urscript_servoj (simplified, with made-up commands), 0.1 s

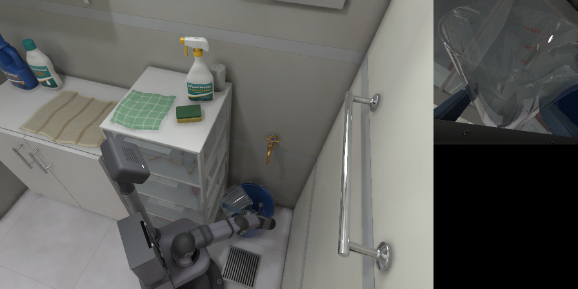R joints 0 101 40 57 107 95, 403 222 409, -59 80 -10, 42 19 -89, 121. Torso joints 426. Camera 4 -448 1950, 28 57 -77, 89 -45 -1
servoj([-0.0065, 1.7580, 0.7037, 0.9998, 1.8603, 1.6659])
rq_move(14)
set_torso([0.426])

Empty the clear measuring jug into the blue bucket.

servoj([-0.0020, 1.7461, 0.7435, 1.0298, 1.8503, 1.6823])
rq_move(35)
